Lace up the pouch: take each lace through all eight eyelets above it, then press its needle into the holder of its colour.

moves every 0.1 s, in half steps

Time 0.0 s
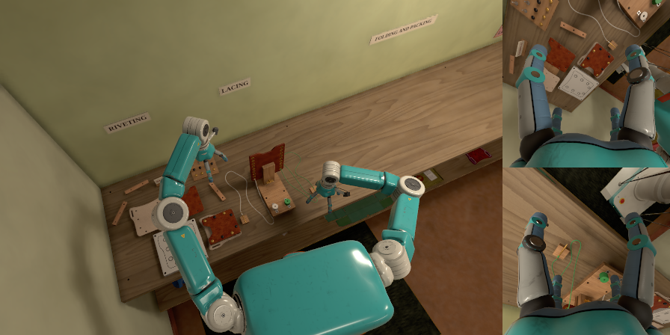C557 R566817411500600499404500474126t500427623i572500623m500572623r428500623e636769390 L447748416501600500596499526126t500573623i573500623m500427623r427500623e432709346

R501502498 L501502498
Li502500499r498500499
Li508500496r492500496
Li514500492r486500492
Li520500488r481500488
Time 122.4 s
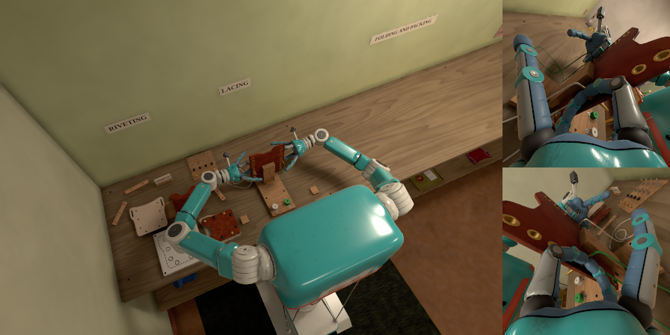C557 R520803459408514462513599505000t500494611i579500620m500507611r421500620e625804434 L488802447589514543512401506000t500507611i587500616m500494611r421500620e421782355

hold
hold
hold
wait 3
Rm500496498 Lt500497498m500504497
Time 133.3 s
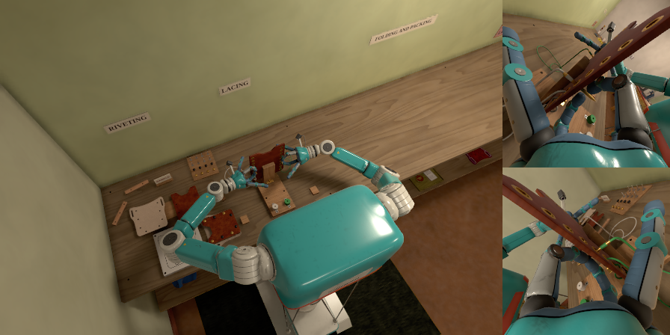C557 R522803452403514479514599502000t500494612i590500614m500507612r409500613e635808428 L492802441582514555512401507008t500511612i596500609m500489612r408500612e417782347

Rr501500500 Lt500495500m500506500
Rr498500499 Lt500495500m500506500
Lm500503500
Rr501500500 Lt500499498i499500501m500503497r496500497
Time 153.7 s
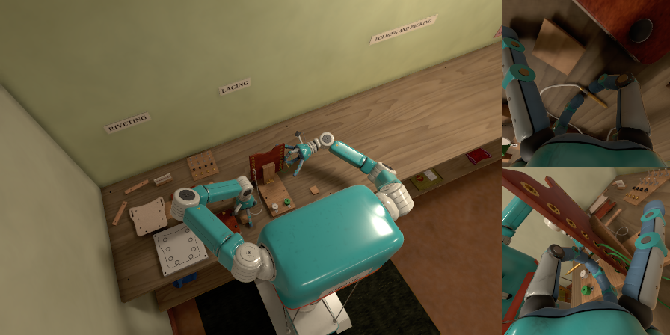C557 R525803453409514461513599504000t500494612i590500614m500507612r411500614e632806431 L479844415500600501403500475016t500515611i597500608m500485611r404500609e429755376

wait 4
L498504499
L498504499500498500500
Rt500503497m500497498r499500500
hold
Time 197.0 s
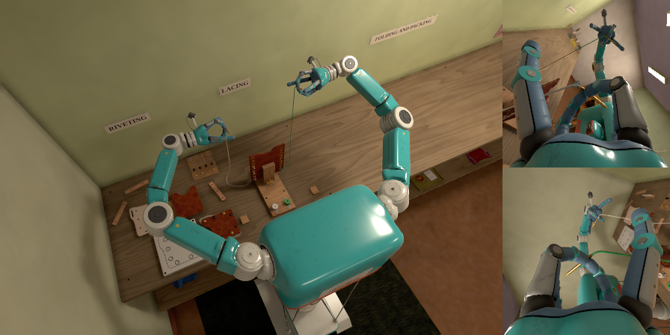C557 R535713476408509461528584454000t500494611i579500620m500507612r421500621e631741453 L466732446592504540491405530000t500506611i579500620m500493611r420500620e416733353

R500532500510498502500 L502522501502500505500
R497556501515498505500 L504540506505502509500
R495580502522498505500 L504558511507502514500
R494602504528498506500 L506578511508502517500
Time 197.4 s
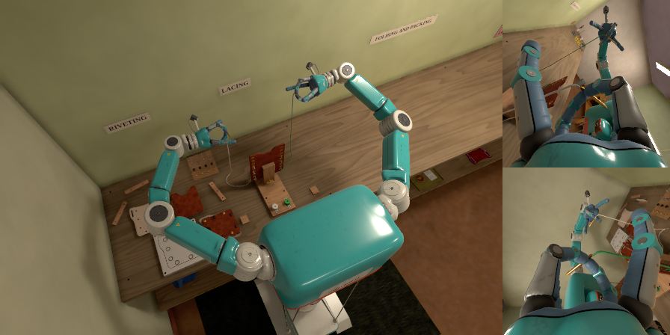C557 R534724476409511461526589464000t500494611i579500620m500507612r421500621e632748453 L466740448592509539498404527000t500506611i579500620m500493611r420500620e416736355

R493614501532496507500 L507590509513504516500e504528517
R492620499529496508500 L508598508516506513500e504540517
R492620499526496509500 L509600504518506510500e503550519
R492620499526496509500 L510596502518506508500e503554514
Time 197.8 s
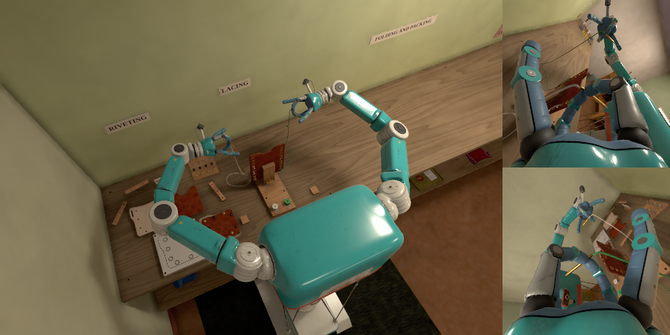C557 R532747477409513461521596482000t500494611i579500620m500507612r421500621e634763452 L468758450592514538508402517000t500506611i579500620m500493611r420500620e416745359

R491618496526496509500 L510592502518504508500e506552516
R491612496523498508500 L512588503513504506500e509548515
R489606495518498508500 L515580505507504503500e513542516
R483598493513498506500 L524570506
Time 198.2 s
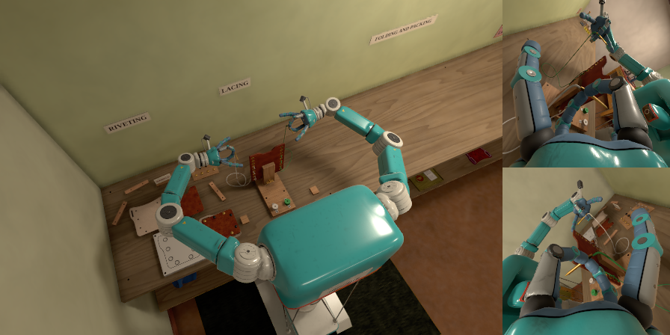C557 R530772476409514462515599500000t500494611i579500620m500507612r421500621e632777449 L470778451592514536513401506000t500506611i579500620m500493611r420500620e418756362

R477588488 L531558509
R470568485 L534540512
R462548481 L536524513
R462526481 L535514511
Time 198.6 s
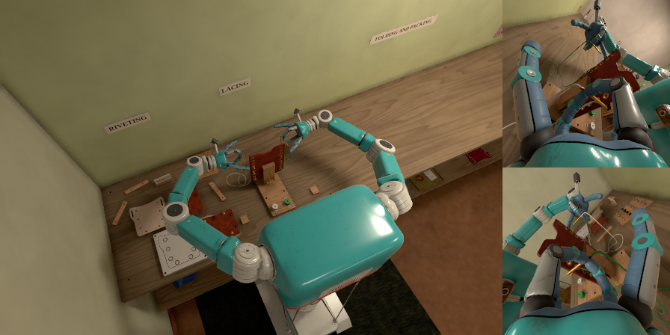C557 R524789474409513461513599504000t500494611i579500620m500507612r421500621e626785446 L476789454592514536513401505000t500506611i579500620m500493611r420500620e422762366

R464514482 L531508509
R470506485 L525504508
R477502488 L519502506502502501500
R488500493 L510500502
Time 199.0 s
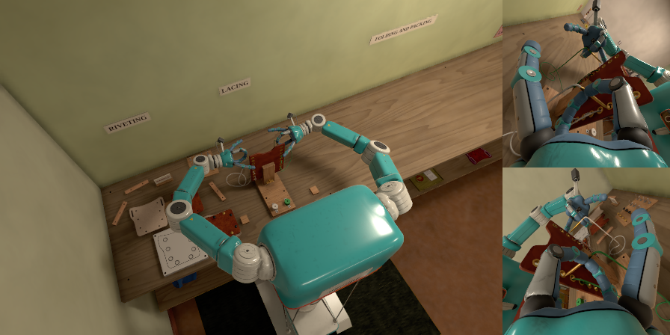C557 R517792471409514461513599504000t500494611i579500620m500507612r421500621e622786446 L482791457592514535513401505000t500506611i579500620m500493611r420500620e424763369

L504500500500500500500
R501500498502500501500
hold
hold
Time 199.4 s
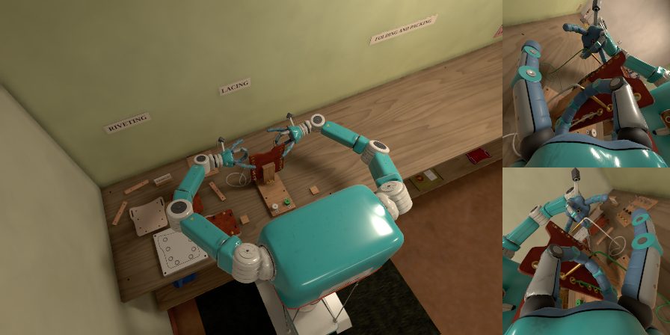C557 R516792470409514462513599505000t500494611i579500620m500507612r421500621e622786446 L483790457593514535513401505000t500506611i579500620m500493611r420500620e424763369

hold
hold
hold
hold
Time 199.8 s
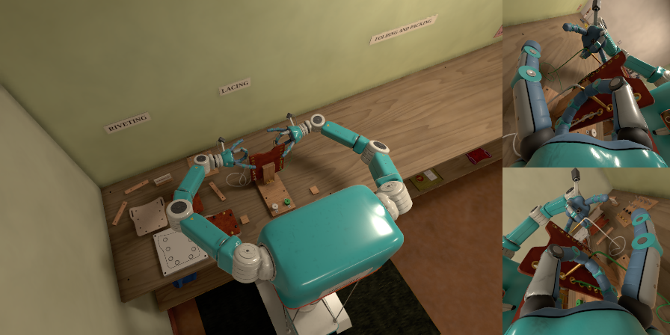C557 R516792470409514462513599505000t500494611i579500620m500507612r421500621e622786446 L483790457593514535513401505000t500506611i579500620m500493611r420500620e424763369

hold
hold
R500500496500502500500 L503500497502498501500
R499500493500504500500 L505500493503494499500
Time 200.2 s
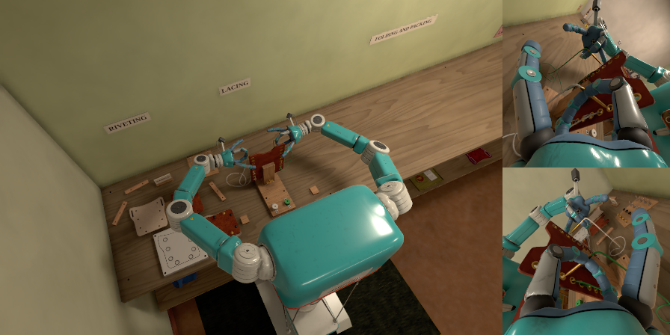C557 R516792470409514462513599505000t500494611i579500620m500507612r421500621e622786446 L483790457593514535513401505000t500506611i579500620m500493611r420500620e424763369

R500502491 L505500493
R501502494500502500500 L504502495500496500500
R503500493 L505502493
R506502485 L506502485
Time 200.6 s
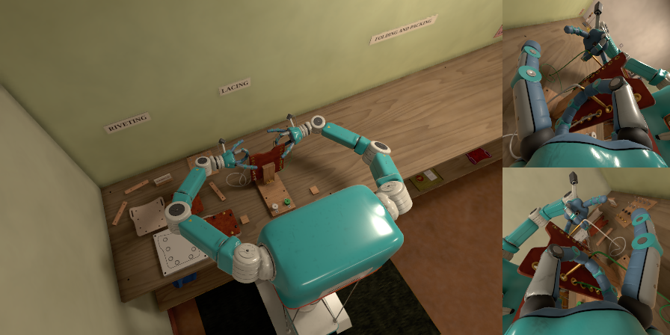C557 R516791469408514464513599504000t500494611i579500620m500507612r421500621e624787446 L484790456591513539513401504000t500506611i579500620m500493611r420500620e423764367

R510502476 L510500478
R514502469 L514500469
R514502467 L512502466e484490478
R514502467 L512502466
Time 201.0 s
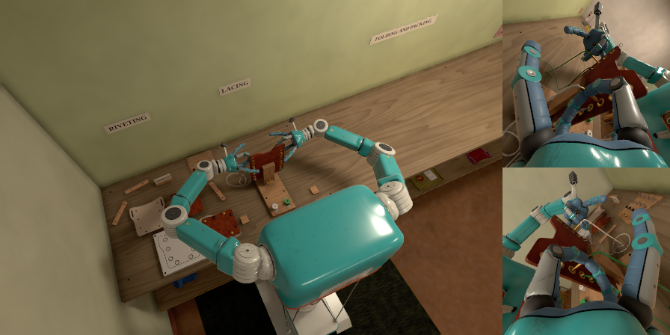C557 R518792464408514464513599504000t500494611i579500620m500507612r421500621e629788444 L486790451591513539513401504000t500506611i579500620m500493611r420500620e420763363

R512502472 L512502472
R508502482 L509502480
R503502488
L502502496
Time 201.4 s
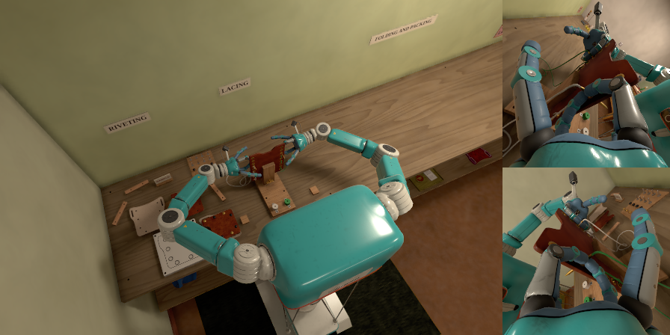C557 R520792459408514464513599504000t500494611i579500620m500507612r421500621e632789443 L488791446591514539513401504000t500506611i579500620m500493611r420500620e418763360

hold
hold
hold
hold
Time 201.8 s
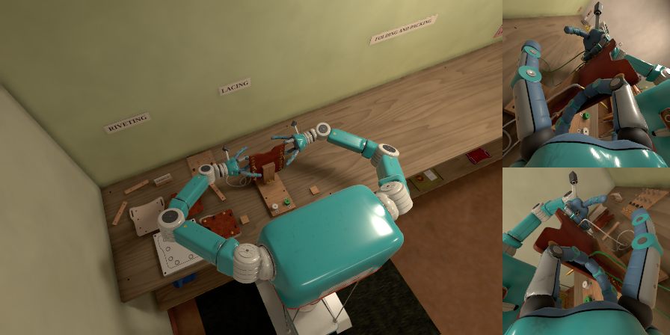C557 R520792459408514464513599504000t500494611i579500620m500507612r421500621e632789443 L488791446591514539513401504000t500506611i579500620m500493611r420500620e418763360

hold
hold
hold
hold
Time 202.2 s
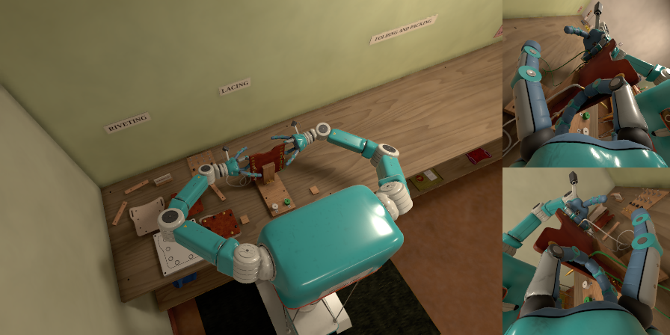C557 R520792459408514464513599504000t500494611i579500620m500507612r421500621e632789443 L488791446591513539513401504000t500506611i579500620m500493611r420500620e418763360

hold
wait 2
Rt500502499m500497498 Lt500498499m500503498
Rt500500501m500499500 Lt500499500m500501500
Rt500498500m500502500 Lt500502500m500498500
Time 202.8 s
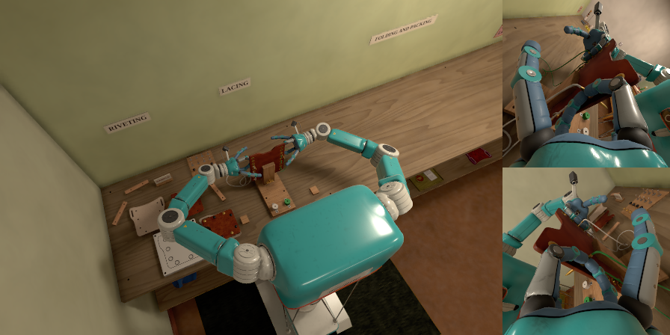C557 R520792459408514464513599504000t500494612i579500620m500507612r421500621e632789443 L488791446591513539513401504000t500506611i579500620m500493611r420500620e418763360

Rt500497500m500503500 Lt500503500m500497500
Rt500496499m500505499 Lt500505500m500495500
Rt500492500i507500496m500508500r493500496 Lt500508500i506500497m500492500r494500497
Rt500493500i510500494r489500493 Li510500494r490500494
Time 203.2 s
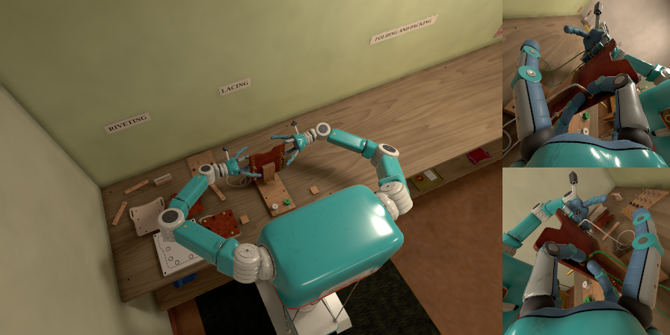C557 R520792459408514464513599504008t500490611i580500619m500511611r420500620e632789443 L488791446591513539513401504009t500511611i580500619m500489611r419500619e418763360

Ri510500494r489500493 Li511500493r489500493
Ri511500493m500502500r491500493 Lt500502500i511500492r490500493
Ri509500494r492500494 Li508500494r492500494
R506500501e505490504 L494500498
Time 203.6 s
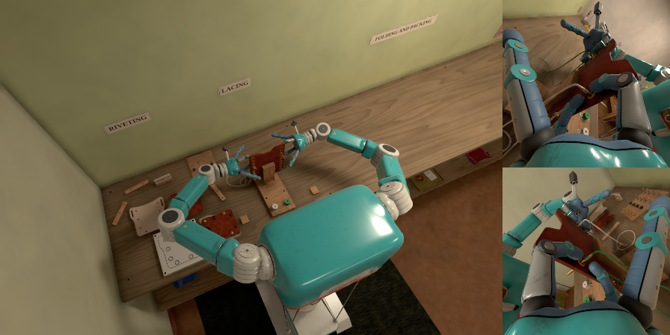C557 R520792459408514464513599504017t500485611i594500611m500516611r408500612e632789443 L488791446591513539513401504018t500515611i593500611m500484611r407500611e418763360

R515498506 L485498494i503500498r497500497
R525498508i501500499r498500498 L477498488
R529498508500498500500 L474498484
R530498500500496500500 L479500478i501500499
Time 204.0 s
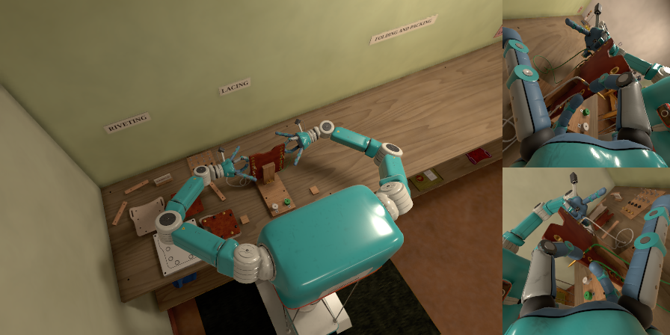C557 R525791461408514463513599505017t500485611i595500610m500516611r404500609e635787443 L483790444591514539513401504018t500516611i595500610m500484611r407500611e416762357

R528500486 L490500467500498500500r498500498
R522502475500498500500i502500498 L504502465r498500498
R513504471500498500500 L511502470
R505506478 L511504481r498500498
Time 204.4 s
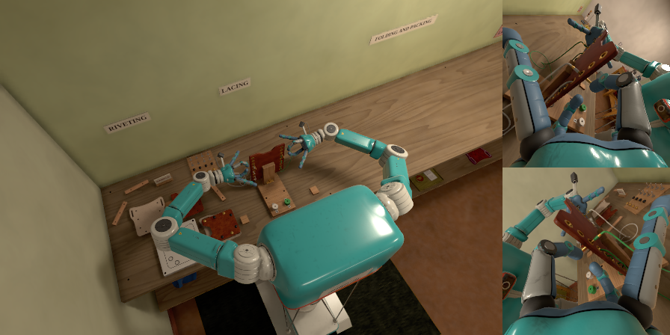C557 R529791457409514462513599505017t500485611i595500610m500516611r404500608e640788441 L484790438591514540513401505018t500516611i595500610m500484611r407500612e414762352

R502504490 Lr498500498
hold
Lr496500496
hold
R495502496500504500500 L506502501500496500500
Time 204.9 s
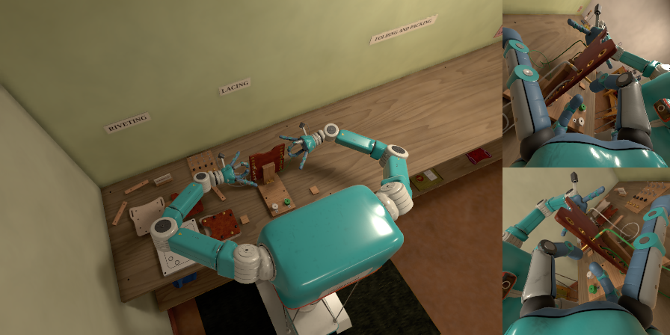C557 R529792456409514461513599504017t500485611i595500610m500516611r404500608e641788441 L484790437591514539513401504018t500516611i595500610m500484611r408500612e413762351

R486502492500512500500 L514502504500488500500
R481502488500518500500 L522504505500482500500
R478502486500522500500 L524504504500478500500
R478504486501522498500 L524502506500478500500
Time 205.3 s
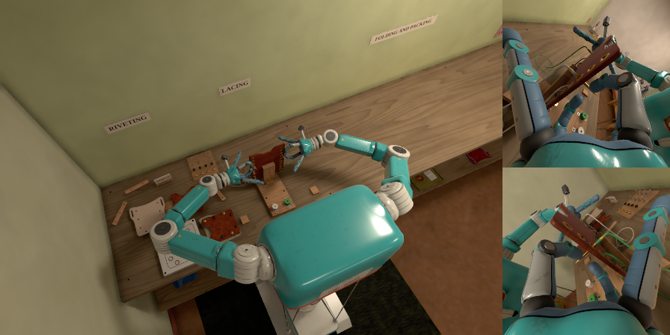C557 R524792454404514475514599502017t500485611i595500610m500516611r404500608e643788440 L489791439584514552512401506018t500516611i595500610m500484611r408500612e413764349

R483502488502518501500 L519502506500482500500
R488502493500512500500 L514502502500488500500
R493502495500506500500 L509502500500494500500
R497500497 L504502500500496500500
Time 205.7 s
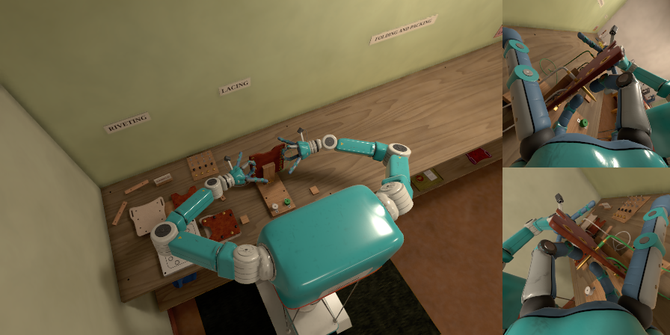C557 R522792453403514482514599502017t500485611i595500610m500516611r404500608e643786441 L491791440580514558511401508018t500516611i595500610m500484611r408500612e413766349

hold
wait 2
Rt500505500m500495500 Lt500495500m500505500
hold
Rt500505500m500495500 Lt500495500m500505500
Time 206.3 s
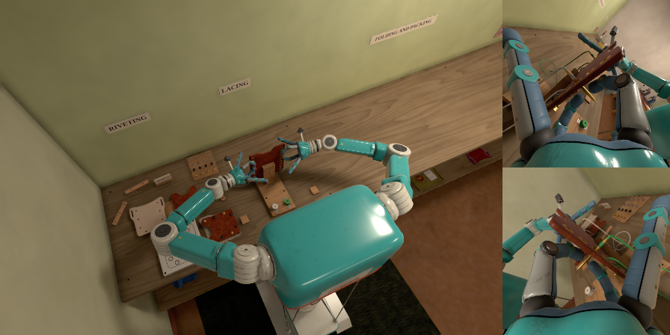C557 R522792452403514482514599502011t500488611i595500610m500513612r404500608e643786441 L491791440580514559511401508012t500512611i595500610m500487611r408500612e413766349

Rt500505500m500494500 Lt500495500m500505500
Rt500505500m500494500 Lt500495500m500505500
Rt500505500m500494500 Lt500495500m500505500
Ri501500499m500496499 Lt500495500m500506500
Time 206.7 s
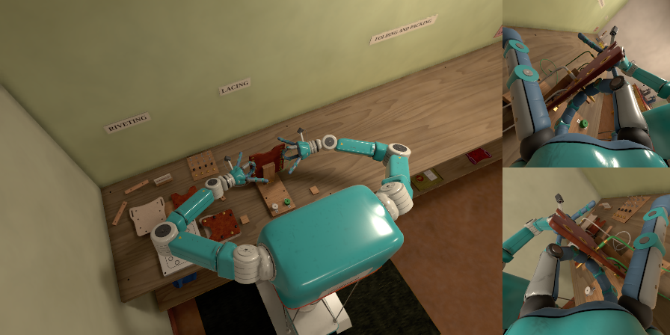C557 R522792453403514482514599502000t500494612i595500610m500507612r404500608e643786441 L491791440580514559511401508001t500507611i595500610m500492612r408500612e413766349

Rt500502499m500497498r502500502 Lt500499499m500502498
Rt500501498i499500500r504500503 Lt500499498i500500499m500502497r497500498
Ri499500501r504500504 Li499500501r498500498
Rr504500503 Lm500501499r499500499
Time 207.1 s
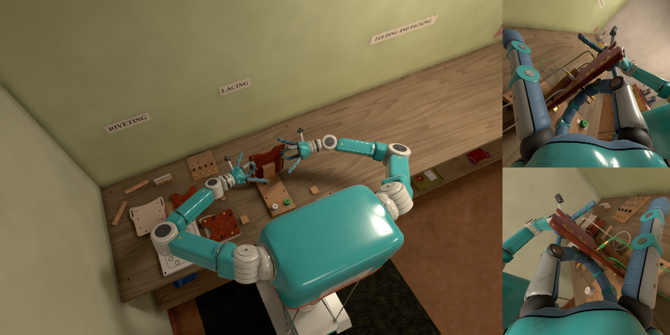C557 R522792452403514482514599502000t500494612i593500612m500506612r406500610e643786441 L491791440580514559511401508000t500506611i594500611m500493611r407500611e413766349

Rr503500502 L501502498
Lr503500502
hold
Li499500501r503500502
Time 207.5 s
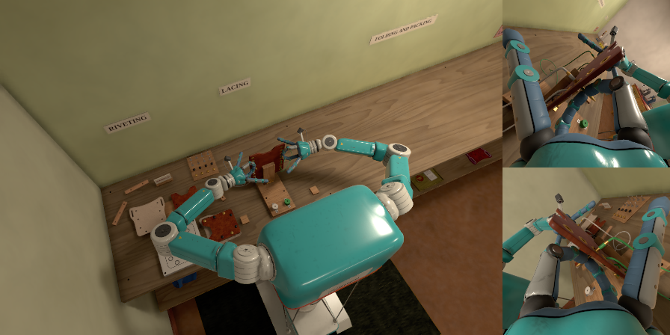C557 R522792452403514482514599502000t500494611i593500611m500506612r410500613e643786441 L491791440580514559511401508000t500506611i593500611m500493611r408500612e413766349

hold
hold
hold
R501500494500494500500 L504500495500508500500
R503498488500488500500 L507498490500516500500e500478511
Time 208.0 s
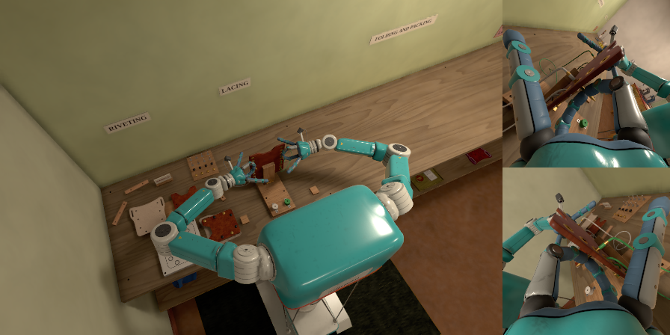C557 R522792452403514481514599502000t500494611i593500611m500506612r410500613e643786441 L492791440581514557511401507000t500506611i593500612m500493611r410500613e413766349

R507500483500480500500 L507498483500522500500e501474513
R509502480500476500500 L506500481500524500500
R510500476500476500500 L508500477500522500500
R512500472500482500500 L509502474500518500500
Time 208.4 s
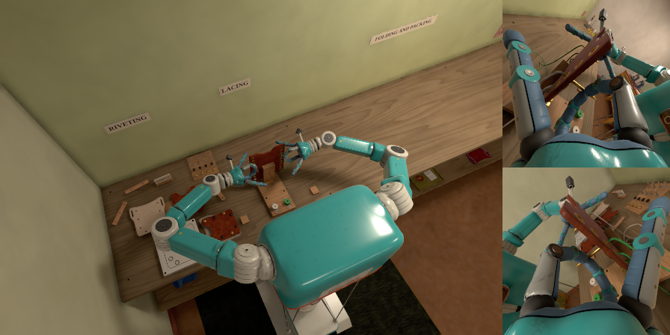C557 R524792448407514465513599504000t500494611i593500611m500506612r410500613e641788441 L493791436589514543512401506000t500506611i593500612m500493611r410500613e414762352

R516502474500490500500 L507500473
R518502477 L506500472
R517502486 L499500478
R515502496 L491502485
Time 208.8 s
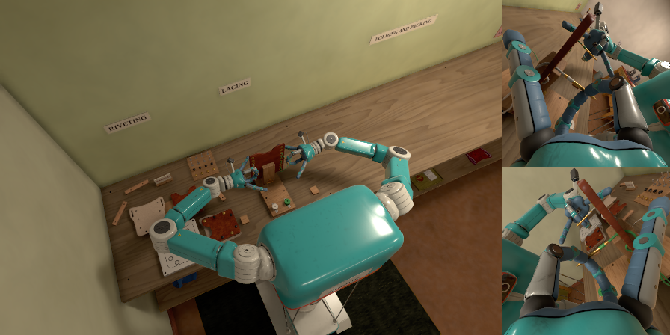C557 R527792443409514461513599505000t500494611i593500611m500506612r410500613e644788439 L494790431591514540513401505000t500506611i593500612m500493611r410500613e413761349

R510500507 L489502495
R503500512 L489502504
R497502516 L490500513
R494502519 L492502518
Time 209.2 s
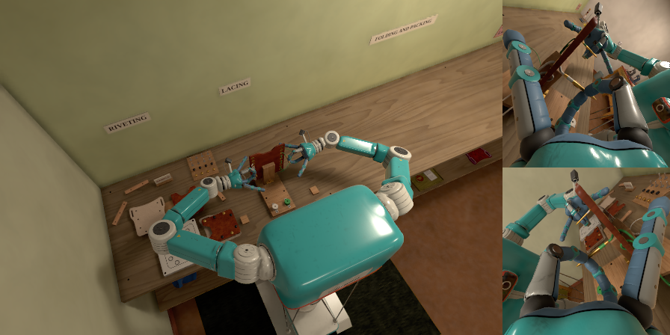C557 R528792446409514461513599505000t500494611i593500611m500506612r410500613e644788439 L492790431591514540513401505000t500506611i593500612m500493611r410500613e412761349

R491500520 L493502521
R490500522 L493502521
R491502520 L491502520
R492502518 L492502518
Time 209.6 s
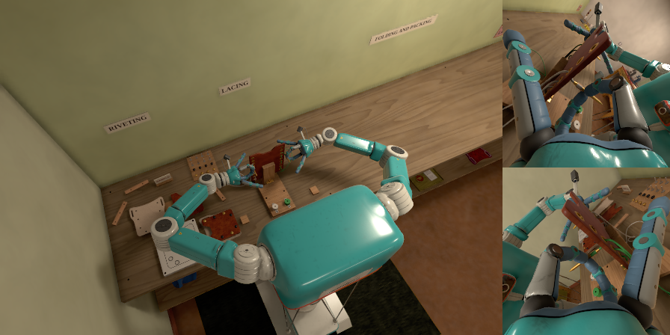C557 R526791450409514461513599505000t500494611i593500611m500506612r410500613e640789441 L490791436591514539513401505000t500506611i593500612m500493611r410500613e414762352

R494502515 L494502513
R496502509 L496502509
R498502504
hold
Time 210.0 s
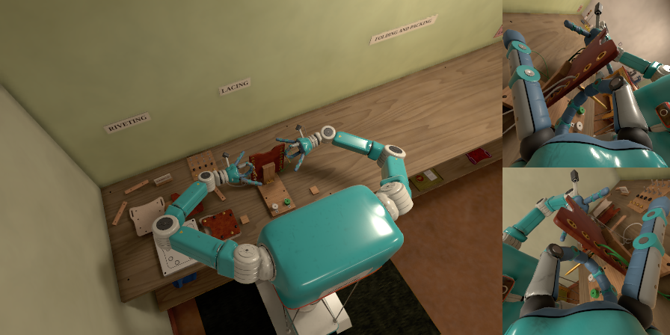C557 R525792453409514461513599505000t500494611i593500611m500506612r410500613e639789442 L489791438591514540513401505000t500506611i593500612m500493611r410500613e414762353

hold
hold
hold
hold
hold
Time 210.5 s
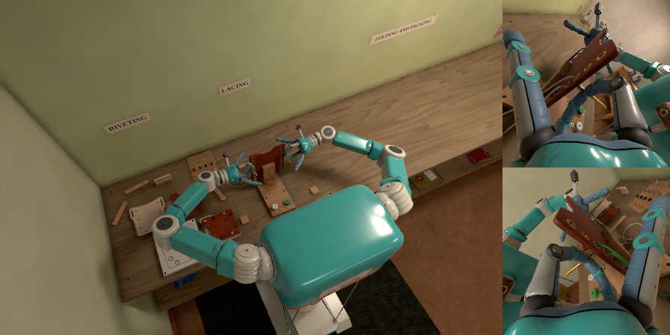C557 R525792453409514461513599505000t500494611i593500611m500506612r410500613e639789442 L489791438591514540513401505000t500506611i593500612m500493611r410500613e414762353

hold
hold
hold
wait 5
R512498492501500498500t500503498i499500500m500497497r501500501 L497498488t500498498m500503498
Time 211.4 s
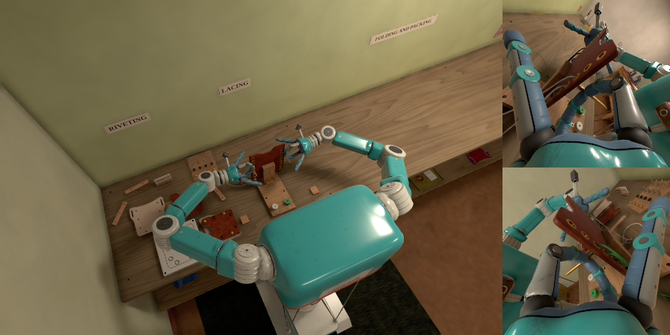C557 R525792453409514461513599505000t500494611i593500611m500506612r410500613e639789442 L489791438591514540513401505000t500506611i593500612m500493611r410500613e414762353

R525492487502500496500t500504497i498500502m500495496r503500502 L491492474498500504500t500497497i498500501m500504497r503500502
R540480489498502490500i496500503r504500503 L481480463491500507500i497500503m500505497r504500503
R548468495489504480500i495500504r505500503e526474500 L471466461478498506500t500497498i496500503r505500503e482428466
R550456500471508470500i495500504r505500503e548418510 L465456465459492500500i494500504r505500503e488410467
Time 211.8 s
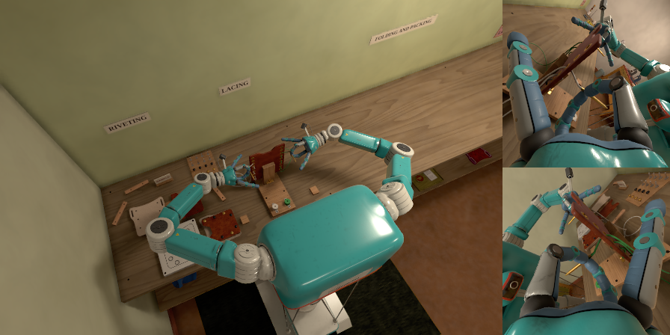C557 R533787451410521462522598501000t500494611i590500614m500506611r413500615e646784441 L485786432590520539516402513000t500506610i590500614m500493611r413500616e411753347

R546448505452514464500i495500503r505500503e547386516 L463448471440486493500r505500503
R542440509442520462500 L465442476432482486500i496500503
R537438510437520464500i499500501r503500502 L465438480430478481500i496500503r504500502
R536440513436522468500i497500502r503500502 L465440485432478477500
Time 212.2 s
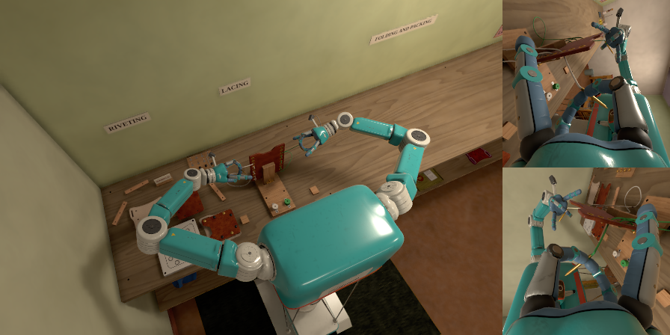C557 R542775453412530463544580460000t500494611i585500617m500506611r418500618e655762443 L477774426588530538502419559000t500506611i585500617m500493611r418500618e411735340

R535438515434522471500 L466438488433478473500i500500499r503500502
R531440514434522471500i499500500r502500501 L468440488433478473500
R527442514434524471500i499500500 L469440491433478473500
R525440513433524473500 L471442492434476471500i497500502
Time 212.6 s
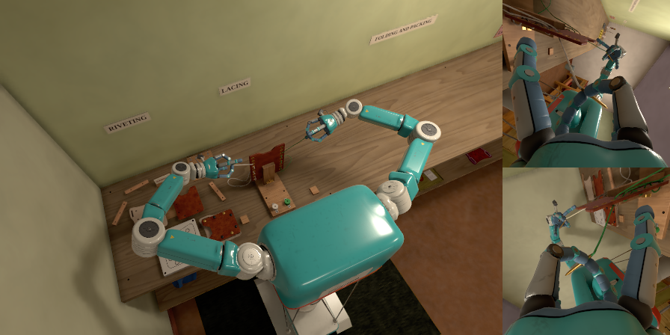C557 R549762457413531463547539421000t500494611i583500618m500506611r420500620e658750441 L470760424588531537477459588000t500506611i584500617m500493611r421500620e412725335

R526438516433524473500i497500502 L472440494432476471500e512460483
R526434516434524471500 L470434494434476471500
R528426516436522472500 L468424493435478474500
R532412516446518479500 L466410488445482476500
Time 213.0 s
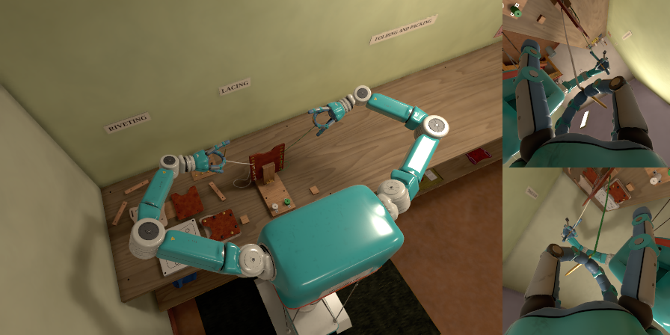C557 R554746461413531463535486407000t500494611i581500620m500506611r421500620e660739439 L463745422588531537458512590000t500506611i581500620m500493611r421500620e415717331

R536398511456516485500 L466396483459486480500
R544392495466510498500i501500499 L473394467475490478500e509476465
R550392476474504510500 L484394452490494474500
R552398459478502521500 L493398436499498467500
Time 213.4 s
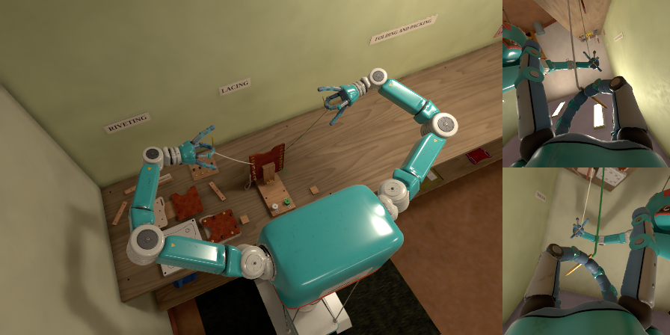C557 R562726462411525462526461412000t500494611i580500620m500506611r421500620e663732434 L457725417589525538455537581000t500506611i580500620m500493611r421500620e417713323

R553402449478502530500i499500500e544480449 L499402428505500463500
R550408445479502534500 L502404425508500462500
R551408443480500535500 L504406425510500461500
R551404448481498533500 L504404430512500462500
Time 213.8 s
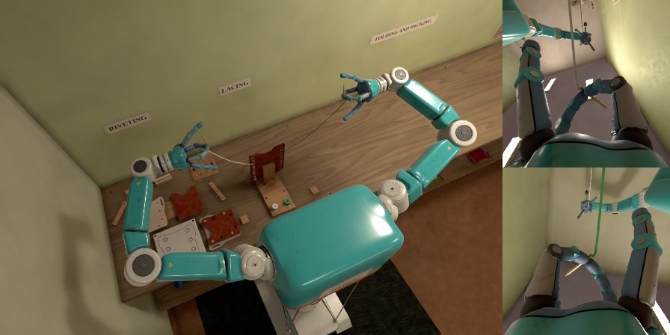C557 R575701449408496462536454419000t500494611i579500620m500506611r421500620e673728422 L457699400592495539468545583000t500506611i580500620m500493611r421500620e416717309

R548400453483498534500 L499400436511500465500
R545398461486500533500 L495396441512500468500
R543396466487500529500 L494394447513500471500
R542392468487500529500 L493394451513500471500
